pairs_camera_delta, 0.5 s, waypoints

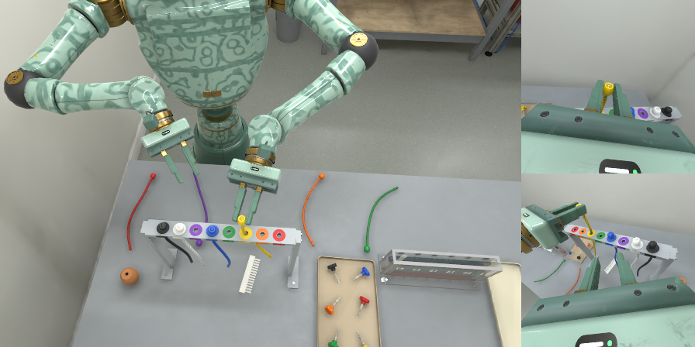R -173 2 824, 45 89 9, -86 46 -22, 30. L -39 96 756, -27 93 -25, -96 -24 15, 18. Base. Camera 1109, 0 -51 -86

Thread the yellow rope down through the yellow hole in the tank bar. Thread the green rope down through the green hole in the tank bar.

R: position x=-103 y=-24 z=-8 rotation rx=+14.4 ry=-4.0 rz=+10.6 | L: position x=-2 y=+31 z=+59 rotation rx=-2.3 ry=-0.8 rz=+0.5 grip=-18
